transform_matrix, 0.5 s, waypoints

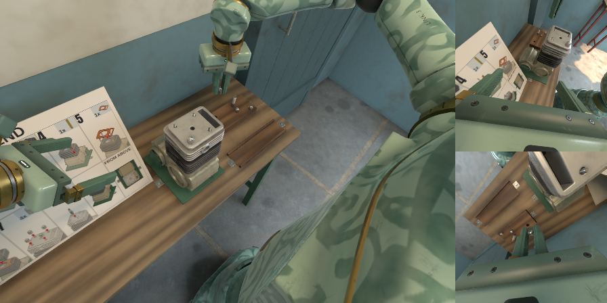R 502 -177 995, 0 -1 -100, 45 89 0, 12. L 489 185 1023, 15 -80 -58, -98 -19 1, 110. Base. Camera 177 209 1457, 30 -47 -83, -69 -71 15
right matrix: -0.894 0.448 0.005 0.502 0.448 0.894 -0.006 -0.177 -0.007 -0.003 -1.000 0.995; gripper: 0.012
left matrix: 0.123 -0.981 0.151 0.489 -0.572 -0.194 -0.797 0.185 0.811 0.012 -0.585 1.023; gripper: 0.110
base: 0.000 0.000 0.000

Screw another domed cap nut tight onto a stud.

right matrix: -0.972 -0.237 -0.004 0.474 -0.237 0.972 -0.003 -0.073 0.005 -0.002 -1.000 1.025; gripper: 0.007
